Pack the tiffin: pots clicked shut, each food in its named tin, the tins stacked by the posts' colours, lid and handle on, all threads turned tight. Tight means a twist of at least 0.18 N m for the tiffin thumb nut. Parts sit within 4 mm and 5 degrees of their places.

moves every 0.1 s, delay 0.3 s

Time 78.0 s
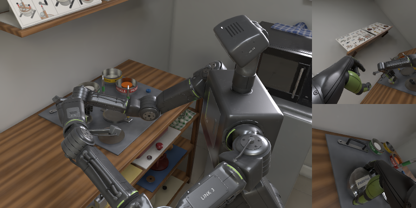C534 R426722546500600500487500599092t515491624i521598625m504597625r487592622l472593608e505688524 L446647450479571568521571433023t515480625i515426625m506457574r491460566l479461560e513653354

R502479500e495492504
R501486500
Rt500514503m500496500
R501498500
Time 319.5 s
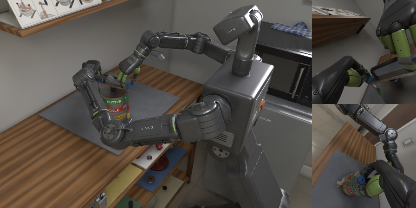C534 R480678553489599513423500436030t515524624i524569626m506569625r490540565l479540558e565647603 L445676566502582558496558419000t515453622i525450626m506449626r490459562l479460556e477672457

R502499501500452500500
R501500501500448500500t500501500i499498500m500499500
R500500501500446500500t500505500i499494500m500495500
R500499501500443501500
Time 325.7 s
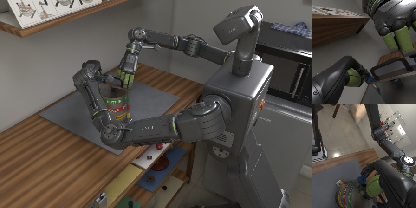C534 R480679554482598499508500400027t515525625i524568625m506568625r490540565l479539559e551648593 L445676566502582558496558419000t515453622i525450626m506449626r490459562l479460556e477672457

Rt500504499i500497499m500498499
R502499500500504500500t502517494i499490497m500490497r500501498l500500498
R501499499500510500500t504529488i498484495m499484494r500500497
R501499499500515500500t505534484i497483494m499483492l501500497e511501511
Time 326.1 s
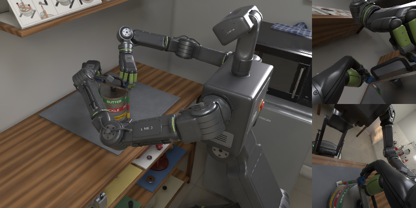C534 R480678554484598493537500407021t515530625i524566626m506567625r490540566l479539560e547647588 L445676566502582558496558419000t515453622i525450626m506449626r490459562l479460556e477672456

R502498499500518500500r500500497
R501498499500518500500t506534484i497483494m500483492r500500497l501501497
R501498499499517500500
R501498499500517501500r500500497l500500498
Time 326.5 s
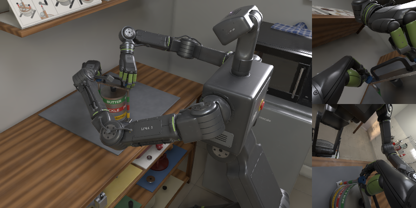C534 R480679554483599496522500402017t514532624i524563625m505564625r491540564l479539557e551648593 L445676566502582558496558419000t515453622i525450626m506449626r490459562l479460556e477672456

R500498499500518501500l500500498
R500498499500518500500t509534484m499482492r499500497l500500498
R500498500500518500500e512498509
R500498500500518500500r500501498l500501498
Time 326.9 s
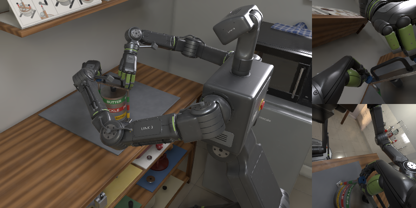C534 R480679554483598501496500400016t512532624i525562625m506564625r491540560l479540555e556649597 L445676566502582558496558419000t515453622i525450626m506449626r490459562l479460556e477672456

R500498500500518501500
R500498500500514501500
R500498500500508500500t511533484r499501499l500501499
hold
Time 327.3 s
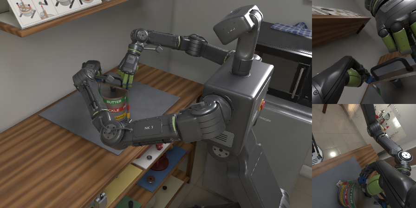C534 R481679554484599505470500405016t511532624i525562625m505564625r490540558l479541552e561649601 L445676566502582558496558419000t515453622i525450626m506449626r490459562l479460556e477672457

hold
R500498501501508501500t512534484r500502499
R500498501501514501500
R500498501500510500500
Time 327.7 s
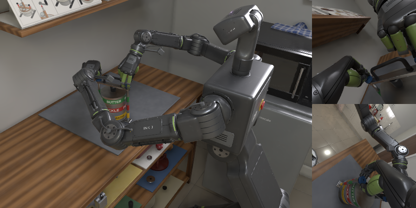C534 R481679553484599506461499408016t511532624i525562625m505564625r490541556l478542551e562648601 L445676566502582558496558419000t515453622i525450626m506449626r490459562l479460556e477672457

R499498501500504500500
Rt513534484i495483494
hold
R500498501501502500500
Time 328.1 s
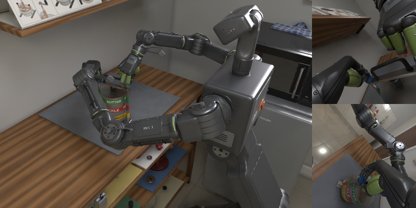C534 R481679553485599508450499413016t511532624i525562625m505565625r490543556l478542551e563648602 L445676566502581558496558419000t515453622i525450626m506449626r490459562l479460556e477672457

R500498501501508500500
R499498501501513500500e504493503
R499498502501511501500t514534484i497482493
hold
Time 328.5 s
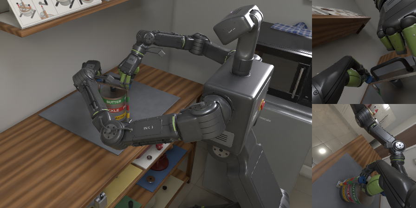C534 R481679553486599508448499415016t512532624i524563625m505564625r490543556l478542551e564648603 L445676566502581558496558419000t515453622i525450626m506449626r490459562l479460556e477672457

hold
hold
R500498501500508500500
R500498501500514500500
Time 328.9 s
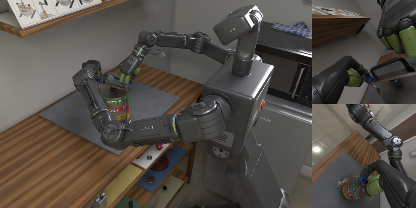C534 R480679553486599510439499421016t513532624i525563625m505564625r490543556l478542551e565646603 L445676566502581558496558419000t515453622i525450626m506449626r490459562l479460556e477672457

R500498502501511500500
R500498502
Rt515534483i495481492m500481491
hold
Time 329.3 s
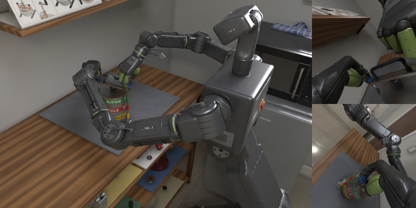C534 R480679553487599511430499429016t512532624i525563625m505565625r490543556l478542551e565645604 L445676566502581558496558419000t515453622i525450626m506449626r490459562l479460556e477672457

Rt512526489i497486495m500485494
Rt504510497i500495498m499495498
R501498501500502500500t499500500i501500500m499502500
Rt498498500i500502500m499504500
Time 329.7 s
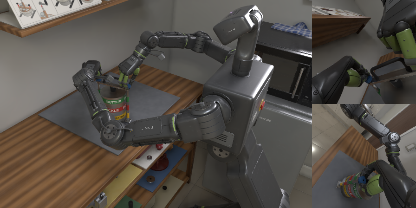C534 R480679553487599512430499429017t513531624i523564625m507564625r490543556l478542551e565645604 L445676566503581558496558419000t515453622i525450626m506449626r490459562l479460556e477672457

Rt499496500i500504500m499505500
Rt501492500i499506500m500507500r500498504l500498504
Rt502494500i499505500m500503500r500499504l500499503
Rt502497500i499501500m501500500r500498507l501498506
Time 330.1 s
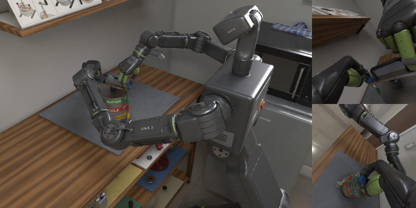C534 R480678553487599512428499430022t513529624i525567625m506567625r490543556l478542551e565645604 L445676566502582558496558419000t515453622i525450626m506449626r490459562l479460556e477672457

hold
Rr500500504l500500503
Rr500500502l500500502
Rr500500502l500500502
